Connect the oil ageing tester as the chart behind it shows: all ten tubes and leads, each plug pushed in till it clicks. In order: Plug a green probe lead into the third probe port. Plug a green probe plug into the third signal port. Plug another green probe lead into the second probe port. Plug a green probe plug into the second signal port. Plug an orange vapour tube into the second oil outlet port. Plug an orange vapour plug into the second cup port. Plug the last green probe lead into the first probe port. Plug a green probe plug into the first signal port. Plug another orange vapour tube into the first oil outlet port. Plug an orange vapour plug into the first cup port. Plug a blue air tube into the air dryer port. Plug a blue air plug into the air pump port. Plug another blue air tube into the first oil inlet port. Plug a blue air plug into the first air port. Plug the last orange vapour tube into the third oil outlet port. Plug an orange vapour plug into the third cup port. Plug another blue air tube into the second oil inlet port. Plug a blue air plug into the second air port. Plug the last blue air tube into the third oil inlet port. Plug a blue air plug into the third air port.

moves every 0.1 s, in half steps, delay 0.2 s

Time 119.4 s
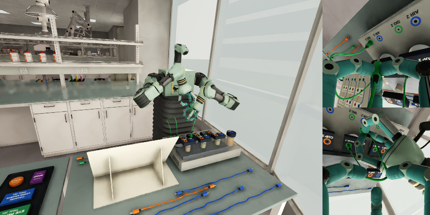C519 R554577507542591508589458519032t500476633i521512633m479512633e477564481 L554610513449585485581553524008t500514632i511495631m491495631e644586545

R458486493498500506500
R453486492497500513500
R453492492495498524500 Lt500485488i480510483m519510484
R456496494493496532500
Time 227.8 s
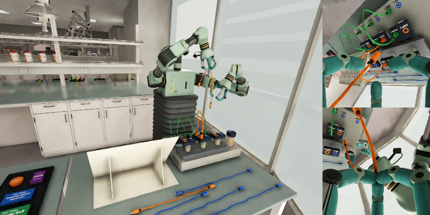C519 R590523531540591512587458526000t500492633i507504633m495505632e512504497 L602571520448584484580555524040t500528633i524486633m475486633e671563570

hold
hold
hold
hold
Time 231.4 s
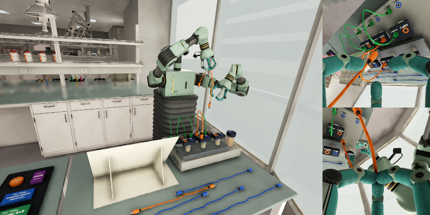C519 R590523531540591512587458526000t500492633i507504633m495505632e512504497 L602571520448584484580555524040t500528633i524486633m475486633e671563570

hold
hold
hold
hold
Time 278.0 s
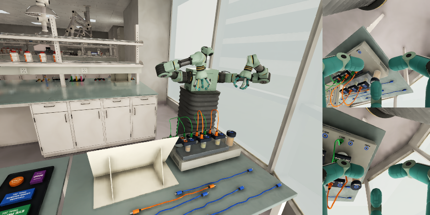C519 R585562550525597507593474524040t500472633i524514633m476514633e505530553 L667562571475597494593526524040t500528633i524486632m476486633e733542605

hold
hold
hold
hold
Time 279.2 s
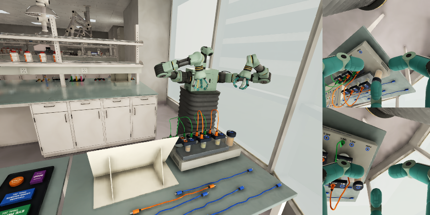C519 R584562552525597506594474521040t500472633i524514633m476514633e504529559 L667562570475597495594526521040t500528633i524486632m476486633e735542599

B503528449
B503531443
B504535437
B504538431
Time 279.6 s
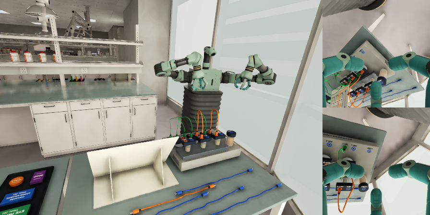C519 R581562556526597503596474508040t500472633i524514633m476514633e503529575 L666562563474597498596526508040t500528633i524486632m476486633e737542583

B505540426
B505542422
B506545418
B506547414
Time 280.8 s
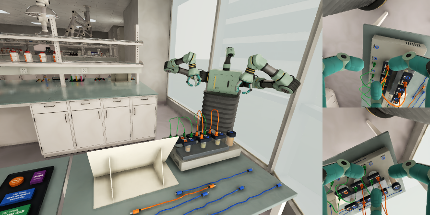C519 R579562586521597485578474443040t500472633i524514633m476514633e531529650 L647562535479597516578526443040t500528633i524486632m476486633e715542505

B506545417
B505543421
B505541425
B504539430
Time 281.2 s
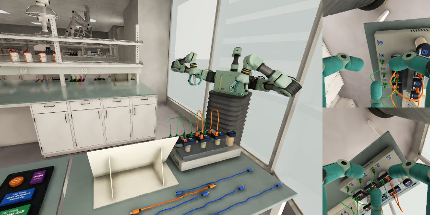C519 R582562593518597481564474428040t500472633i524514633m476514633e551529668 L638562530483597520564526428040t500528633i524486632m476486633e696542484

B504535436
B504532442
B503528448
B502525454
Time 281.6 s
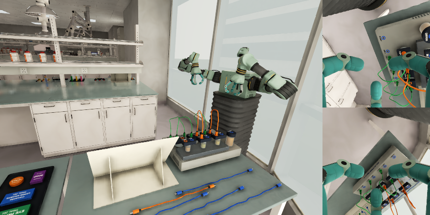C519 R587562601513597478548474416040t500472633i524514633m476514633e569529679 L629562527487597523548526416040t500528633i524486632m476486633e678542472

B502521462
B502517469
B501512477
B500508484
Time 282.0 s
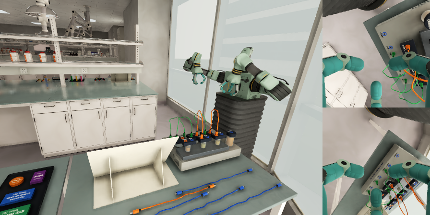C519 R590562604511597477539474412040t500472633i524514633m476514633e581529684 L624562526490597524539526412040t500528633i524486632m476486633e666542465

B500505493
B499508503
B497519516
B495534527
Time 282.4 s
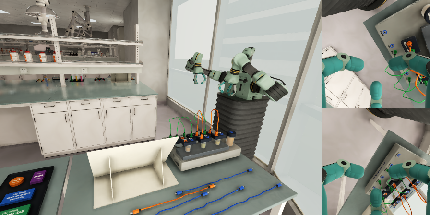C519 R591562605510597476536474410040t500472633i524514633m476514633e584529684 L622562525491597524536526410040t500528633i524486632m476486633e664542463

B493546535
B493550538
B493546535
B495535527
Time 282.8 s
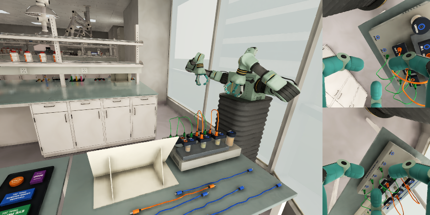C519 R600562581512597477543474414040t500472633i524514633m476514633e585529659 L637562505489597523543526414040t500528633i524486632m476486633e686542447

B497520515
hold
hold
hold
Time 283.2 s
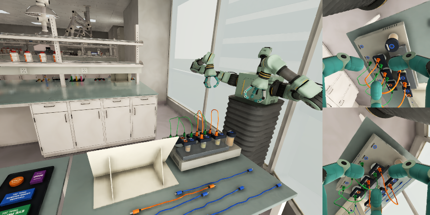C519 R607562566513597478548475416040t500472633i524514633m476514633e588530647 L649562492487596523548527416040t500528633i524486632m476486633e695541439

hold
hold
hold
hold
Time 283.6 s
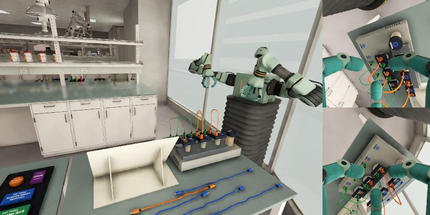C519 R604563570514596477547474416040t500472633i524514633m476514633e588529646 L646562495488597522548525416040t500528633i524486632m476486633e697542439

hold
hold
hold
hold
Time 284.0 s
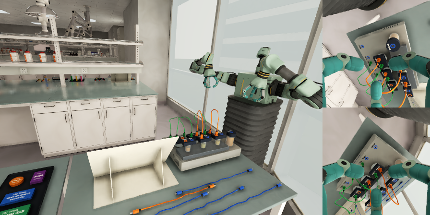C519 R605562568513597478548474416040t500472633i524514633m476514633e588529646 L647562494487597523548526416040t500528633i524486632m476486633e697542439

hold
hold
B503505504
B511515513
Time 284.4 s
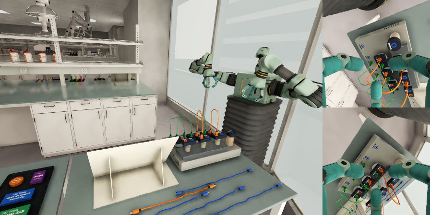C519 R605562568513597478548474416040t500472633i524514633m476514633e588529646 L647562494488597523548526416040t500528633i524486632m476486633e697542439

B521528524
B528540533
B532547538
B533549539
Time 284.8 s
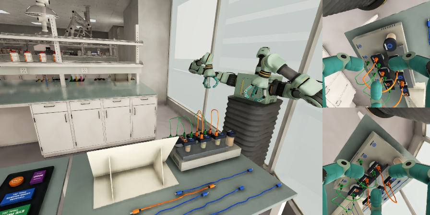C519 R605562557514596477551473418040t500472633i524514633m476514633e583529627 L650561485487597521551525418040t500528633i524486632m476486633e704542427

B531544536
B524534528
B514520517
hold
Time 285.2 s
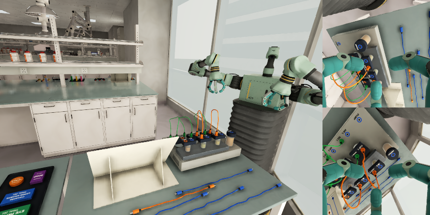C519 R606562519516597481560475424040t500472633i524514633m476514633e577529594 L658563452484596522560527424040t500528633i524486632m476486633e717542406

hold
hold
hold
hold
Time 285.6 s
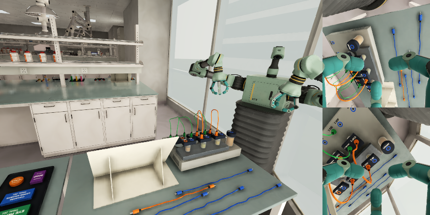C519 R607562518517596480561474425040t500472633i524514633m476514633e577529592 L660561452484597520561525425040t500528633i524486632m476486633e718541404

hold
hold
hold
hold
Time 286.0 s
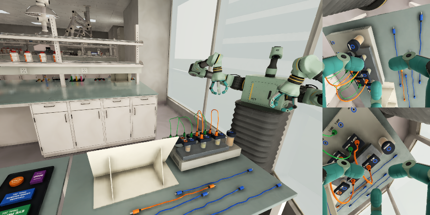C519 R607562515517597481561474425040t500472633i524514633m476514633e577529590 L660562449484597521561526425040t500528633i524486632m476486633e719542404

hold
hold
hold
hold
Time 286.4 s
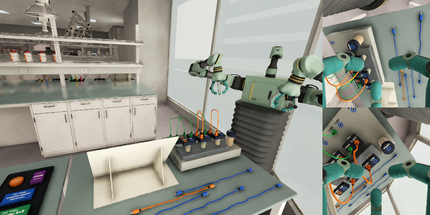C519 R607562517517597480561474425040t500472633i524514633m476514633e577529590 L660562450484597520561526425040t500528633i524486632m476486633e718542404

L498510493t500494500i496503500m505503500
L493526487498502499500
L483554469495506496500t500495500
L474580455492508497500t500501500i499500500m501501500
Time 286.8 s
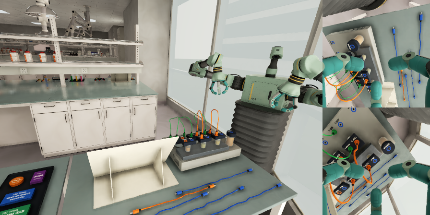C519 R607562516517597480561474425040t500472633i524514633m476514633e577529590 L660563450484597520561526425035t500525633i522487632m478487633e719542404

L468602443491510495500t500497498i494503497m506504496
L464612435491510495500t500499500i498501500m501501500
L463616434489510494500t500496498i494503497m506503497
L463618434489510494500t500491495i488507493m512507493
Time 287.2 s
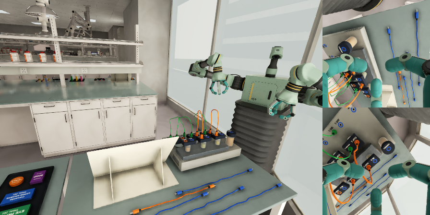C519 R607562516517597480561474425040t500472633i524514633m476514633e577529590 L656576442487598518558522422026t500522632i518489631m483490631e720549403

L463618436489510494500t500500501i501500502m498499502
L462616435489512494500m494497504
L462616435488512496500
L463616434488512496500
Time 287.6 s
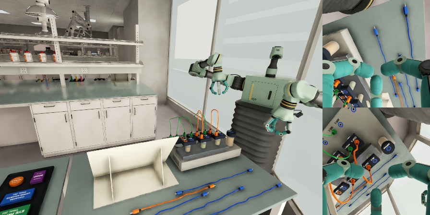C519 R607562516517597480561474425040t500472633i524514633m476514633e577529590 L649595431492599513554516417015t500518631i513493630m487493630e719556403

L463616434490510497500m499499500
L463616434491510495500
L463618434491510495500
L463616434488510496500
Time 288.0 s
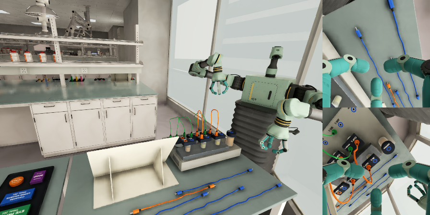C519 R607562516517597480561474425040t500472633i524514633m476514633e577529590 L642616419495600508548509413026t500521633i518490633m482490633e715564405

L463614436488510496500
L465606440488510496500
L472586451492508497500
L480560464494506498500
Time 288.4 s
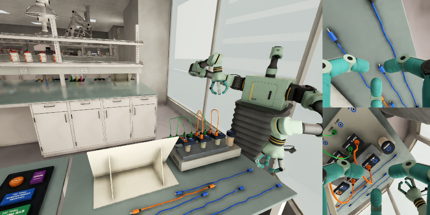C519 R607562516517597480561474425040t500472633i524514633m476514633e577529590 L636635408499600503543503410026t500521633i518490633m482490633e707571408

L490534480
hold
L501502498
hold
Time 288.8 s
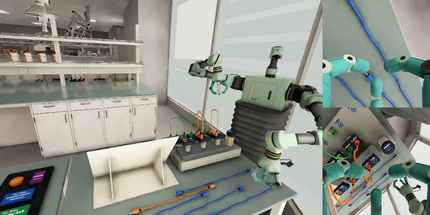C519 R607562516517597480561474425040t500472633i524514633m476514633e577529590 L633644403500600501541500409026t500521633i518490633m482490633e703575410

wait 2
L500508503
L500522503
L502546504
L501564506499498502500
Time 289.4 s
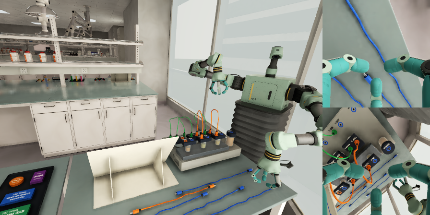C519 R607562516517597480561474425040t500472633i524514633m476514633e577529590 L633645403500600500541500409026t500521633i518490633m482490633e703576410

L501572506
L500572503
L502558501
L502544501
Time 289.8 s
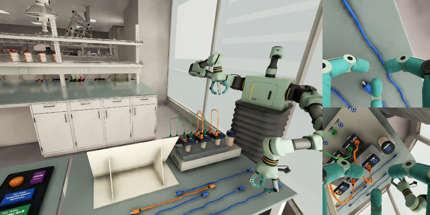C519 R607562516517597480561474425040t500472633i524514633m476514633e577529590 L633656404500600500542500409026t500521633i518490633m482490633e702582413

L502528501
L502516501
hold
hold
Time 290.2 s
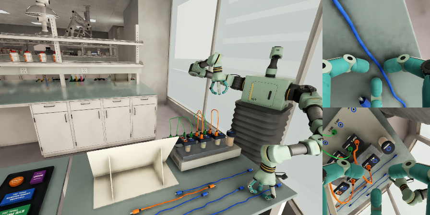C519 R607562516517597480561474425040t500472633i524514633m476514633e577529590 L633662403500600500542500409026t500521633i518490633m482490633e701585415

hold
Li501499500
hold
hold
Lt500495500i496502500m504502500
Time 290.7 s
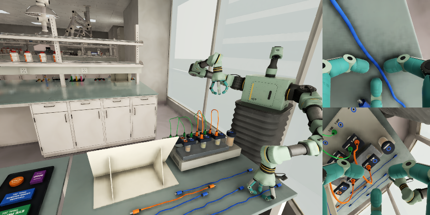C519 R607562516517597480561474425040t500472633i524514633m476514633e577529590 L633662403499600500542500409025t500521632i518490632m482490632e701585415

hold
Lm504502500
Lt500497500i496502500m504502500
Lt500497501i496502501m504502501
Lt500497501m504502501
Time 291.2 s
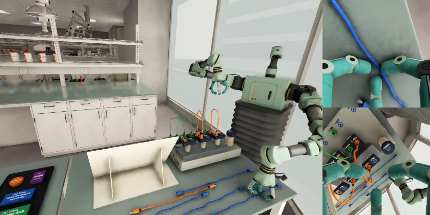C519 R607562516517597480561474425040t500472633i524514633m476514633e577529590 L633663403499600500542500409016t500516632i514492632m486492632e701586415

Lt500496500i496502500m504503500
Lt500496500i496502500m504503500
Lt500496500i496502500m504503500
Lt500496500i496502500m504503500
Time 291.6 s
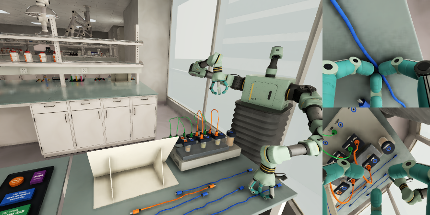C519 R607562516517597480561474425040t500472633i524514633m476514633e577529590 L633662403499600500542500409005t500511632i509494632m491495632e701586415

Lt500495500i496503500m505503500
Lt500497500i495503500m501500500
Lt500500499i495504499
Lt500495496i494504495m507504495
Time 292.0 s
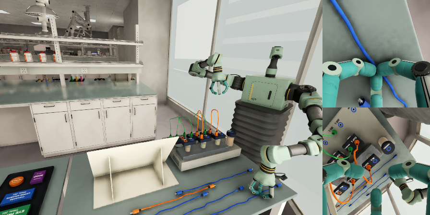C519 R607562516517597480561474425040t500472633i524514633m476514633e577529590 L633662403499600500542500409002t500509634i507495634m492495634e701585415

Lt500488491i486508487m515509487
Lt500482486i480511479m522513479
Lt500481485i478513477m523513477
hold
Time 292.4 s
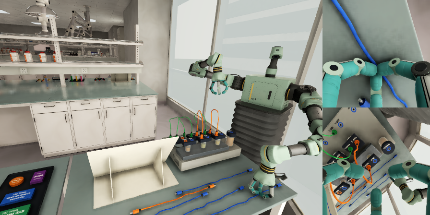C519 R607562516517597480561474425040t500472633i524514633m476514633e577529590 L633662403499600500542500409000t500508633i507496633m493496633e701585415

hold
hold
hold
hold
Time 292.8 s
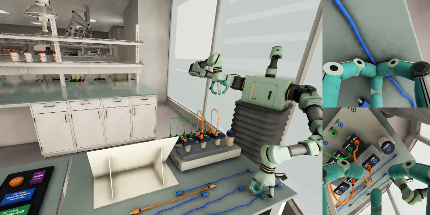C519 R607562516517597480561474425040t500472633i524514633m476514633e577529590 L633662403499600500542500409000t500508633i506496633m493496633e701585415

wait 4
L503494502
L505484504
L503462502
L503438502
L503410500
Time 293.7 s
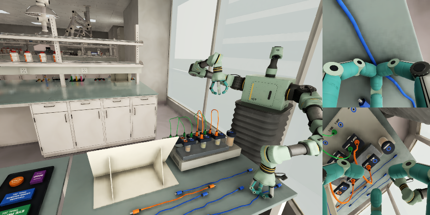C519 R607562516517597480561474425040t500472633i524514633m476514633e577529590 L633661404500600500542500409000t500508633i506496633m493496633e701584414

L503388502500498500500
L502370501500494500500
L502360501500490500500
L502354501501484498500
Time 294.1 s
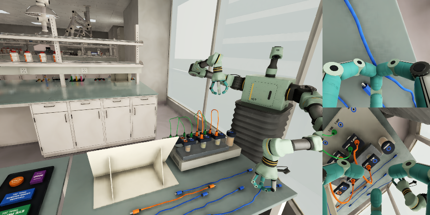C519 R607562516517597480561474425040t500472633i524514633m476514633e577529590 L633645404499600500542500409000t500508633i506496633m493496633e703576410

L502352501501480498500
L503352502501478498500
L503352502500476500500
L503352502500476500500
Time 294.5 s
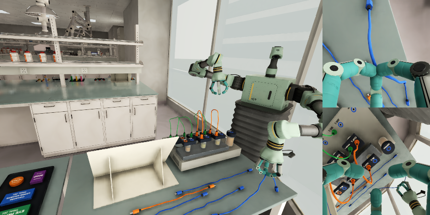C519 R607562516517597480561474425040t500472633i524514633m476514633e577529590 L633625403500600500550500413000t500508633i506496633m493496633e704562407

L502352501500476500500
L502354501501476498500
L502358501501476498500
L503370502500480500500
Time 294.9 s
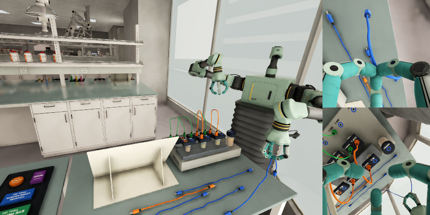C519 R607562516517597480561474425040t500472633i524514633m476514633e577529590 L633599403499600500562500422000t500508633i506496633m493496633e703549407

L502386504500486500500
L503416502
L502446501498496499500
L503472500
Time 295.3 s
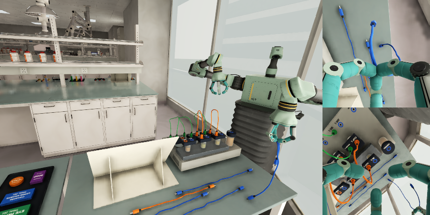C519 R607562516517597480561474425040t500472633i524514633m476514633e577529590 L633581404500600500569500427000t500508633i506496633m493496633e702536409

hold
hold
hold
hold
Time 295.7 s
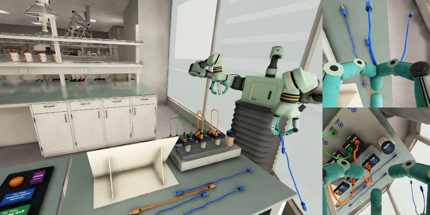C519 R607562516517597480561474425040t500472633i524514633m476514633e577529590 L633577403500600499570499428000t500508633i506496633m493496633e702534409

hold
hold
hold
hold
